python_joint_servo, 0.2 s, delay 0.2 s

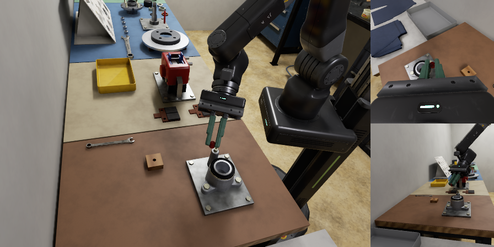R joints -28 31 104 81 41 61, 400 336 140, 11 79 -60, 99 -12 1, 12. Torso joints 492. Camera 478 750 580, -1 -73 -69, -99 -9 10
arm.servo_j([-0.493, 0.535, 1.811, 1.419, 0.717, 1.065])
arm.gripper.move(0.012)
torso.move(0.492)

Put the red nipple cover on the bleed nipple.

arm.servo_j([-0.433, 0.534, 1.927, 1.549, 0.699, 0.899])
arm.gripper.move(0.000)
